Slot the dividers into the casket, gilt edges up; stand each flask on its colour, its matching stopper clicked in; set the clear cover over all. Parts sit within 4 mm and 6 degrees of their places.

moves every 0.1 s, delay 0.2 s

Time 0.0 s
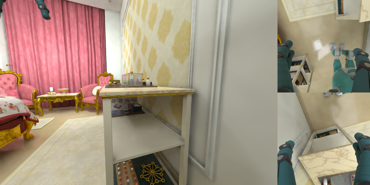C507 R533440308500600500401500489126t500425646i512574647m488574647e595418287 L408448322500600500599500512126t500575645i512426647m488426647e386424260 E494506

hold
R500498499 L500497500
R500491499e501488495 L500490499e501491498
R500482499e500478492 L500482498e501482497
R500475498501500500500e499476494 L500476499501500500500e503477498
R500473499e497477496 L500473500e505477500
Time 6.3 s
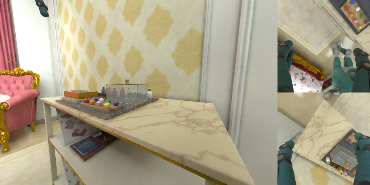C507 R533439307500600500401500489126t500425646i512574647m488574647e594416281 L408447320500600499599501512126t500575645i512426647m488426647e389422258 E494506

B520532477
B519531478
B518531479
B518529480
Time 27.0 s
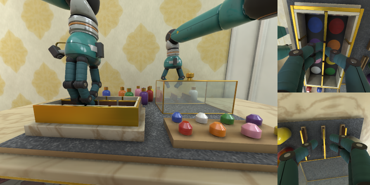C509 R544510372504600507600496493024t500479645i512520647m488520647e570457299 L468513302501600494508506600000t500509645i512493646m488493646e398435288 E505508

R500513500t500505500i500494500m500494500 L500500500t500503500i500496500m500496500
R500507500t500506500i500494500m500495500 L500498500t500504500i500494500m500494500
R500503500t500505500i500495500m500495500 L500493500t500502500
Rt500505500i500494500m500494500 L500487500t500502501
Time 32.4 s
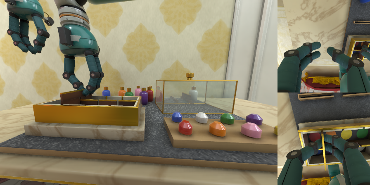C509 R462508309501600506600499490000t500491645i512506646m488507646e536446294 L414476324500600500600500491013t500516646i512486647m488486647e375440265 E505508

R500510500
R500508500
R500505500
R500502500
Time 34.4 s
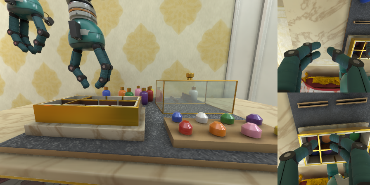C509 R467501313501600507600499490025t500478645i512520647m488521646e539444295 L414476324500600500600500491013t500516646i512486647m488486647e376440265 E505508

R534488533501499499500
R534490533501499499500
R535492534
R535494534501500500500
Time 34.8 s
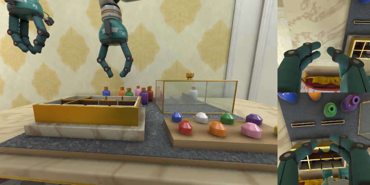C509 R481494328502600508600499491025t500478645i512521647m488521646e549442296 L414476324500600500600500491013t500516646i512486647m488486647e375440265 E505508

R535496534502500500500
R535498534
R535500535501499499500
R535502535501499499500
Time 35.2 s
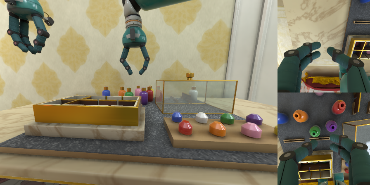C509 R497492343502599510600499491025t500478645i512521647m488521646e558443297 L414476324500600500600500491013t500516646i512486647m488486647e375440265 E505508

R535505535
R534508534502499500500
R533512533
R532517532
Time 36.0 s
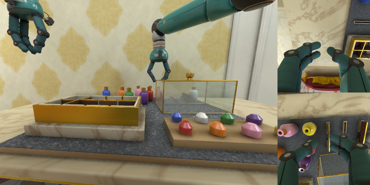C509 R525502372502599513600499493025t500478645i512521647m488521646e561452299 L414476324500600500600500491013t500516646i512486647m488486647e375440265 E505508

R501507501
R500502500
hold
hold
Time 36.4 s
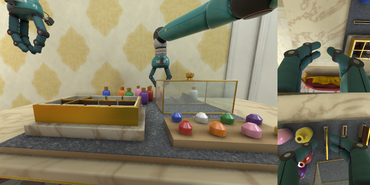C509 R527507373503599514600498493025t500478645i512521647m488521646e562455300 L414476324500600500600500491013t500516646i512486647m488486647e375440265 E505508

R504509500t500505500i500495500m500495500
R507518500500499500500
R505521500i500495500
R501518500t500505500i500495500m500495500
R500512500i500495500m500495500
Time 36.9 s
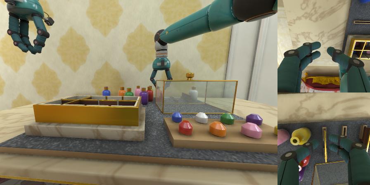C509 R529511374503599514600498493019t500482645i512518647m488518646e564457300 L414476324500600500600500491013t500516646i512486647m488486647e375440265 E505508

R500507500t500505500i500495500m500495500
Rt500505500i500495500m500495500
Rt500505500i500495500m500495500
Rt500505500i500495500m500495500
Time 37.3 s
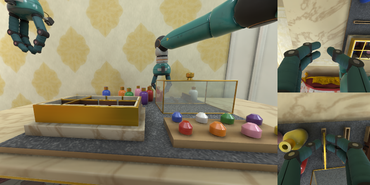C509 R529517374503599514600498494009t500487645i512512647m488512647e565460300 L414476324500600500600500491013t500516646i512486647m488486647e375440265 E505508

R500499500t500502500i500494500m500495500
R500495500t500502499i500497499m500498499
R500490500t500507496i500495497m500495497
R500482500t500513494i500492496m500492496
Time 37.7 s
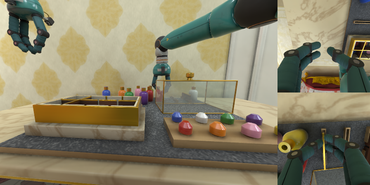C509 R529517374503599514600498494001t500490646i512508648m488508647e565460300 L414476324500600500600500491013t500516646i512486647m488486647e375440265 E505508

R500474500t500513494i500491496m500491496
R500463500i500490496
R500456499501500500500
R498458498502500500500
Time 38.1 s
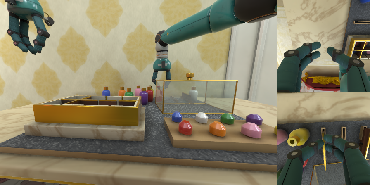C509 R529509374503599514600498494000t500492645i512508647m488508646e564456300 L414476324500600500600500491013t500516646i512486647m488486647e375440265 E505508

R497464496502500500500
R491472490500500500500
R484480482497500499500
R476489472e504485495
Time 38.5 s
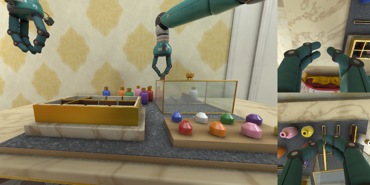C509 R528491373502599517600499494000t500492645i512507647m488508646e562448298 L414476324500600500600500491013t500516646i512486647m488486647e375440265 E505508

R470495464e513487495
R468500460
R467504461500501500500
R467507461
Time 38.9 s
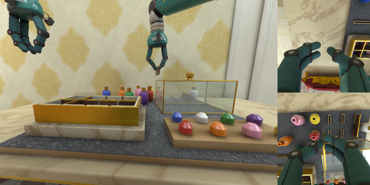C509 R518485361503599514600498494000t500492645i512507647m488508646e564442296 L414476324500600500600500491013t500516646i512486647m488486647e376440265 E505508

R467509461
R467510462
R467511463
R467513462
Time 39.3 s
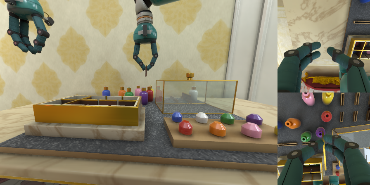C509 R503488343503599515600498493000t500492645i512507647m488508646e565440295 L414476324500600500600500491013t500516646i512486647m488486647e376440265 E505508

R468513462
R468513463
R468514463500500500500
R471515466
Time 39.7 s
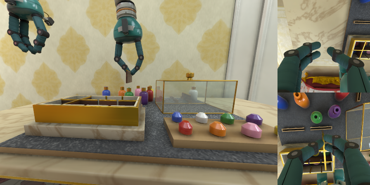C509 R489493326503599514600498493000t500492645i512507647m488508646e559440296 L414476324500600500600500491013t500516646i512486647m488486647e375440265 E505508

R475514471
R482510480e484499498
R489507488
R495504494
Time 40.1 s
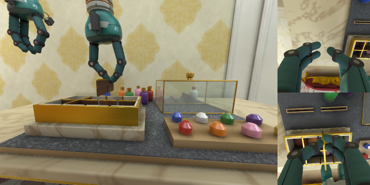C509 R476499311503599514600498493000t500492645i512507647m488508646e550441295 L414476324500600500600500491013t500516646i512486647m488486647e376440265 E505508

hold
hold
hold
R501499501499501498500
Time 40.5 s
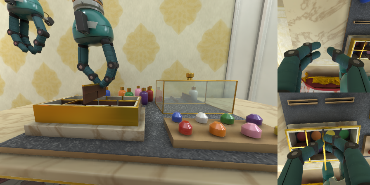C509 R473501308503599514600498493000t500492645i512507647m488508646e547441295 L414476324500600500600500491013t500516646i512486647m488486647e375440265 E505508

R501499501498502496500
R500502501
R500505501
R501507501
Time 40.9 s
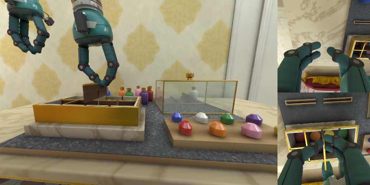C509 R473501308506599512599495491000t500492645i512507647m488508646e545441295 L414476324500600500600500491013t500516646i512486647m488486647e375440265 E505508

R500506500
R500504500
hold
hold
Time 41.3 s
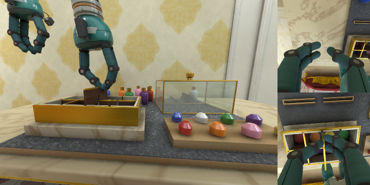C509 R473504308506599512599495491000t500492645i512508647m488508646e545442295 L414476324500600500600500491013t500516646i512486647m488486647e375440265 E505508

hold
R500503500
R500507500
R500510500
R500511500
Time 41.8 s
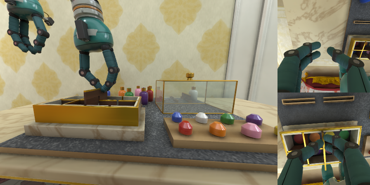C509 R473505308506599512599495491000t500492645i512508647m488508646e545442295 L414476324500600500600500491013t500516646i512486647m488486647e375440265 E505508

R500511500
R500510500
R500508500
R500505500
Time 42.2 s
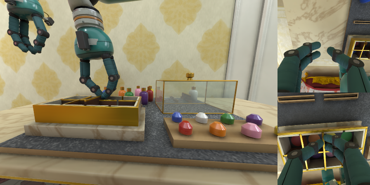C509 R473510308506599512599495491000t500492645i512508647m488508646e545445296 L414476324500600500600500491013t500516646i512486647m488486647e375440265 E505508

R500503500
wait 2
Rt500506498i500495498m500495498
R501500500t500499500i500499500m500499500
Rt500498500i500502500m500502500
Rt500498500i500503500m500503500
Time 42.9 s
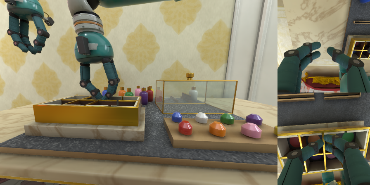C509 R473511308506599512599495491000t500491645i512508647m488508646e545446296 L414476324500600500600500491013t500516646i512486647m488486647e375440265 E505508

R500500500t500497500i500504500m500504500
R500498500t500492500i500510500m500508500
R500494500t500485500i500518500m500515500
R500488501i500514500
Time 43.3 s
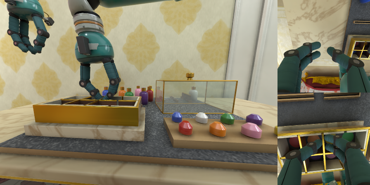C509 R473511308507599512599494491006t500487646i512511647m488511647e545446296 L414476324500600500600500491013t500516646i512486647m488486647e375440265 E505508

R502482502t500492500i500508500
R507478504
R518476510
R529477517499500500500
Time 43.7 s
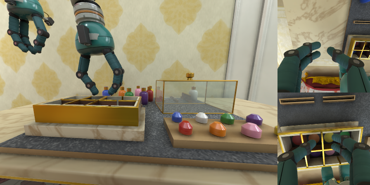C509 R474505309506599512599495491034t500474646i512525647m488525647e545443296 L414476324500600500600500491013t500516646i512486647m488486647e375440265 E505508

R536481521498500500500
R540484523497500500500
R541487524
R542490525498500501500
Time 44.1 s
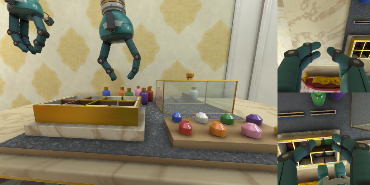C509 R487496317506599510600495492035t500474646i512525647m488525647e556440296 L414476324500600500600500491013t500516646i512486647m488486647e375440265 E505508

R542493525
R543494525498500500500e528500495
R542495525498500500500 Le501497499
R542495525498500500500
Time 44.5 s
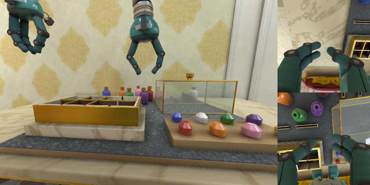C509 R506492328505600508600496492035t500474646i512525647m488525647e571440295 L414476324500600500600500491013t500516646i512486647m488486647e375440265 E505508

R543497525
R543499526499500500500
R542500526498500500500
R542500525498499500500
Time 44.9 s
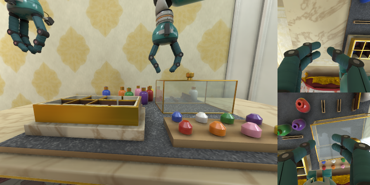C509 R526490340505600505600495492035t500474646i512525647m488525647e582441292 L414475324500600500600500491013t500516646i512486647m488486647e376439264 E505508

R542501525498499500500
R542503526
R543506526499500500500
R541508525499500501500
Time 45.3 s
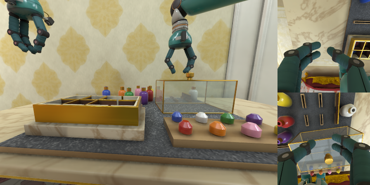C509 R544490351505600502600496493035t500474646i512525647m488525647e588444291 L414475324500600500600500491013t500516646i512486647m488486647e376439264 E505508

R536511522499500500500
R530514519499500500500
R519513512
R509511506
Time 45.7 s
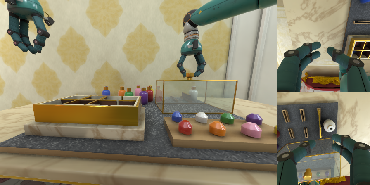C509 R562494361504600500600496493035t500474646i512525647m488525647e588448292 L414475324500600500600500491013t500516646i512486647m488486647e376439264 E505508

R503506502
hold
hold
R500510501t500505500i500495500m500496500
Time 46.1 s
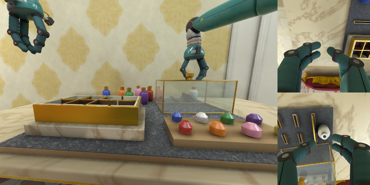C509 R566498364504600500600496493035t500474646i512525647m488525647e587451294 L414475324500600500600500491013t500516646i512486647m488486647e376439264 E505508

R501520502i500494500m500495500
R502523501t500505500i500494500m500495500
R501518500t500505500i500494500m500495500
R500512499t500505500i500494500m500495500
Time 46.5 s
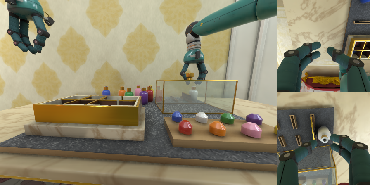C509 R566504364504600500600496493027t500478646i512521647m488522647e588453294 L414475324500600500600500491013t500516646i512486647m488486647e376439264 E505508

R500507500t500505500i500494500m500495500
Rt500505500i500494500m500495500
Rt500505500i500494500m500495500
Rt500505500i500494500m500495500
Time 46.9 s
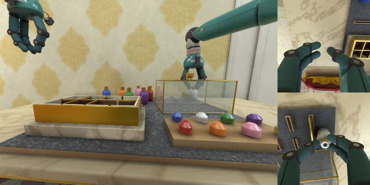C509 R566509364504600500600496493015t500483646i512515647m488517647e590456294 L414475324500600500600500491013t500516646i512486647m488486647e376439265 E505508

Rt500501500i500494500m500500499
Rt500500499i500494499m500500499
Rt500506497i500497498m500494498
Rt500511496i500496497m500491497
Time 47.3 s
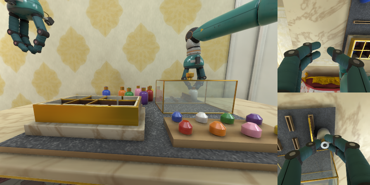C509 R566509364504600500600496493009t500486646i512509647m488515647e590456294 L414475324500600500600500491013t500516646i512486647m488486647e376439265 E505508

R500499500t500511496m500490497
R500495500i500496498
R500489500
R503481499t500508497i500497499
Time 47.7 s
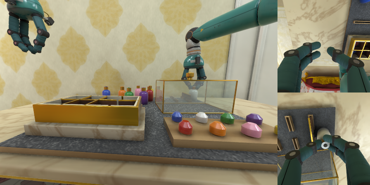C509 R566509364504600500600496493005t500488645i512506646m488515647e590456294 L414475324500600500600500491013t500516646i512486647m488486647e376439264 E505508

R508477499m500489496
R516480498t500509496i500496499m500488496
R523488497t500511495i500495498m500487495e509491494
R529499496t500512495
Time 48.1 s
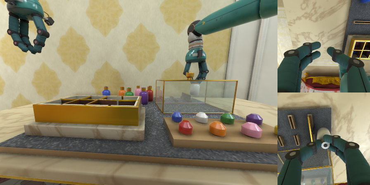C509 R568502364504600500600496493005t500488645i512506646m488515647e589453293 L414475324500600500600500491013t500516646i512486647m488486647e376439264 E505508

R530508496m500487495
R524517496499500500500m500486495
R515519498
R507517499
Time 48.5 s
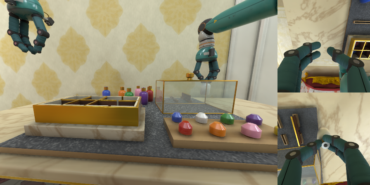C509 R581502363504600500600496493004t500489645i512505646m488515647e595452290 L414476324500600500600500491013t500516646i512486647m488486647e376439264 E505508

R502512500
R500507500
hold
hold
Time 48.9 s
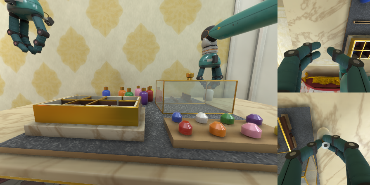C509 R584508362504600499600496493004t500489645i512505645m488515647e598455289 L414476324500600500600500491013t500516646i512486647m488486647e376439264 E505508

hold
R500504501498500499500
R500508502496500499500
R499509501
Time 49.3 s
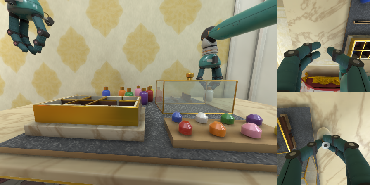C509 R584509362504600499600496493004t500489645i512505645m488515647e598455289 L414476324500600500600500491013t500516646i512486647m488486647e376439264 E505508

R499506500
R500503499
R501501500
hold
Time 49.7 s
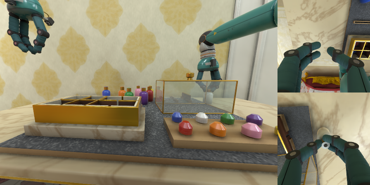C509 R584512362505600496600495493004t500489645i512505645m488515647e596457291 L414476324500600500600500491013t500516646i512486647m488486647e376439264 E505508

Ri500497499m500485494
Rt500509496i500498499m500489495
Rt500503499i500499500m500496499
R500500500t500499500i500501500m500501500
Rt500498500i500502500m500502500
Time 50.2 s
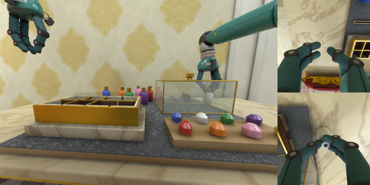C509 R584512362505600496600495493004t500489645i512505646m488515647e596457291 L414476324500600500600500491013t500516646i512486647m488486647e376439264 E505508

R500500500t500497500i500504500m500503500
Rt500496500i500505500m500504500
R500498500t500492500i500514501m500507500
R500493500m500504500
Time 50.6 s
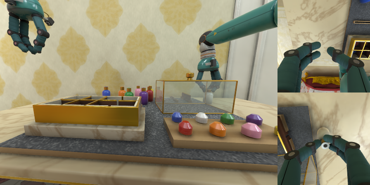C509 R584512362505600496600495493010t500485645i512508646m488518647e596457291 L414476324500600500600500491013t500516646i512486647m488486647e376439264 E505508

R499487500i500509501m500501500
R494483502m500498499
R486483505501500500500
R473489511503500500500
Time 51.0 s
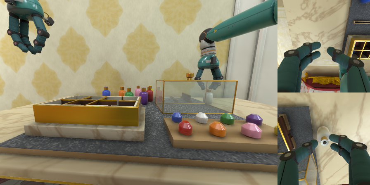C509 R584508363505600496600495493026t500478645i512520647m488522647e595456291 L414476324500600500600500491013t500516646i512486647m488486647e376439264 E505508

R462496515504499500500
R457503517504499500500
R460507516503499500500
R471507511503500500500
